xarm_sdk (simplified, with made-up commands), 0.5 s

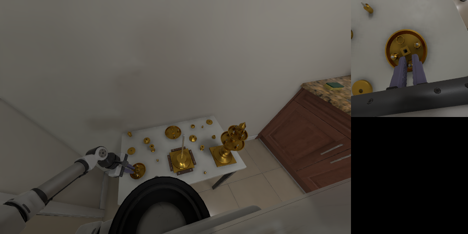R 521 167 48, -10 -41 -91, -97 24 -1, 11. Base. Head -14 48. Camera 247 -19 742, 65 -16 -74, -25 -97 0
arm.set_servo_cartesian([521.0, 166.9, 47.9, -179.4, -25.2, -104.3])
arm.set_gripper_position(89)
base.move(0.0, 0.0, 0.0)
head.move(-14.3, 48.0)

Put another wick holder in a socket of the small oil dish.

arm.set_servo_cartesian([520.3, 165.8, 42.2, -179.5, -25.1, -104.5])
arm.set_gripper_position(0)
base.move(0.0, 0.1, 0.0)
